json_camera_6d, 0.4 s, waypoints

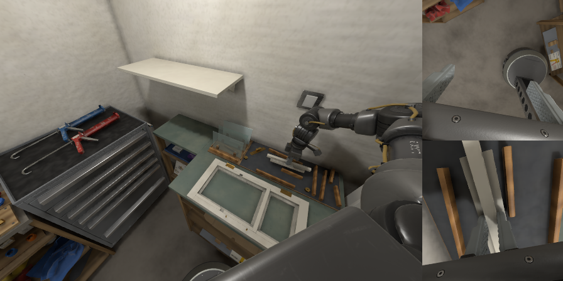R 424 115 774, 0 73 68, -47 61 -65, 15. L -592 207 244, 0 73 68, 93 -24 26, 110. Base. Head -21 43. Camera 676, 0 -73 -68
{"right": {"position": [0.424, 0.115, 0.774], "rotation": [0.885, 0.318, -0.341, -0.466, 0.605, -0.645], "gripper": 0.015}, "left": {"position": [-0.592, 0.207, 0.244], "rotation": [-0.358, -0.636, 0.683, 0.934, -0.245, 0.261], "gripper": 0.110}, "base": [0.000, 0.000, 0.000], "head": [-0.365, 0.750]}

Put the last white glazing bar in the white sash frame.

{"right": {"position": [0.319, 0.135, 0.723], "rotation": [1.000, -0.008, 0.000, 0.005, 0.682, -0.732], "gripper": 0.000}, "left": {"position": [-0.592, 0.208, 0.243], "rotation": [-0.358, -0.637, 0.683, 0.934, -0.245, 0.260], "gripper": 0.110}, "base": [0.000, 0.000, 0.001], "head": [-0.364, 0.750]}
